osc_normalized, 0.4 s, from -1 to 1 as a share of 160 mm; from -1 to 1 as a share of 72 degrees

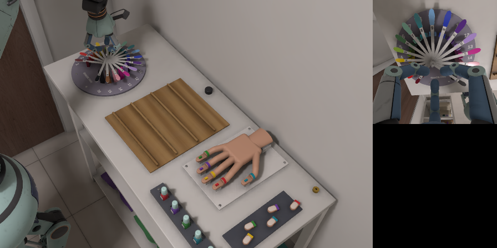R 481 303 906, 6 6 -100, -63 -77 -9, 24, tips 0 -20 133, 17 10 133, -17 10 132. Base. Camera 78 -757 1829, 37 52 -77, 82 -57 0

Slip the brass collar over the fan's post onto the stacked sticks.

[0.000, 0.000, 0.000, 0.000, 0.000, 0.000, 0.67, 0.000, 0.000, 0.000, 0.000, 0.000, 0.000, 0.000, 0.000, 0.000, 0.000, -0.197, 0.000]
